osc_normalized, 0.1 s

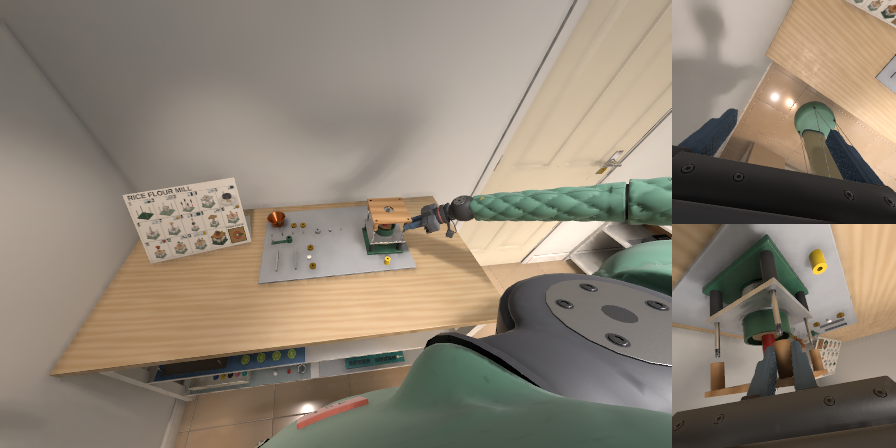R 570 -569 180, 55 55 -63, -71 71 0, 18. L 587 555 634, 0 0 -100, 0 -100 0, 110. Base. Head -26 45. Camera 131 -37 810, 64 -31 -71, -44 -90 0

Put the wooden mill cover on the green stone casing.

[0.003, 0.002, -0.011, 0.000, 0.000, 0.000, 1.00, 0.003, 0.000, -0.001, 0.000, 0.000, 0.000, -1.00, 0.000, 0.000, 0.000, 0.000, 0.000]
